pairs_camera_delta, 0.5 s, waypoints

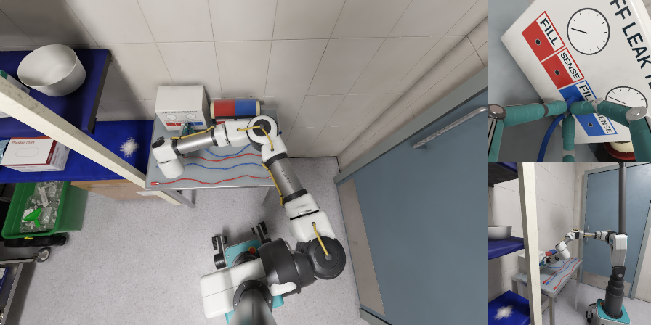R -268 -165 1002, 0 -61 79, 87 -40 -31, 6, tips 0 -10 198, 5 4 197, -10 5 199. Base. Camera 944, 0 -36 -93

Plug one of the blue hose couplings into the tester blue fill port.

position x=+0 y=+5 z=+0 rotation rx=+0.2 ry=+0.1 rz=+0.3 grip=-6 thumb thumb_x=+0 thumb_y=+5 thumb_z=-1 index index_x=-3 index_y=-3 index_z=-1 middle middle_x=+9 middle_y=-3 middle_z=-2 | base forward=+0 left=+0 turn_left=+0.0
